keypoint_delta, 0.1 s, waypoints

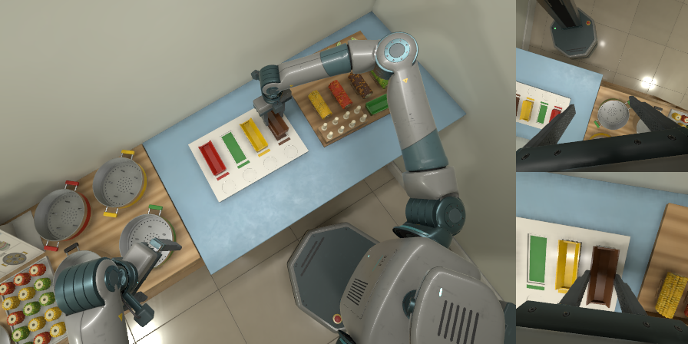R -8 1008 485, 1 100 -1, 86 0 51, 57. L -289 700 -59, 0 100 0, -55 0 -84, 128. Base. Camera 1086, -7 96 26, 100 7 0

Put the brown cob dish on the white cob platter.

R498504499509500506491500493 L501500500499499500499499500 B500500500
